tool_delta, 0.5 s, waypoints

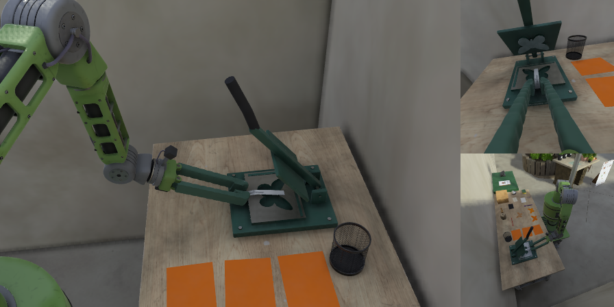R -19 819 754, 89 45 7, 8 0 -100, 15. Camera 1751, -4 67 74, 100 6 0

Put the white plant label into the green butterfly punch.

R498500507500487500515
